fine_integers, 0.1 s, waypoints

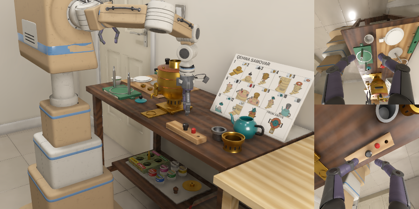R 327 -484 889, 3 0 -100, -54 -84 -2, 39, tips 0 -28 146, 0 28 147. L 428 338 1030, -2 -25 -97, 99 -12 1, 56, tips 0 37 146, 0 -36 147. Base. Camera -538 -1492 1392, 55 76 -34, 82 -58 1
32664,-48374,88855,-30055,8828,-397,3891,0,-2798,14570,0,2753,14653,42762,33804,103036,22102,19582,-2727,5560,0,3657,14622,0,-3563,14654,0,0,0

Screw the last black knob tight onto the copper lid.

32340,-48783,88005,-30217,8262,-121,3878,0,-2805,14568,0,2788,14646,42734,33805,103051,22196,19556,-2749,5569,0,3680,14625,0,-3532,14657,-1,-2,-2
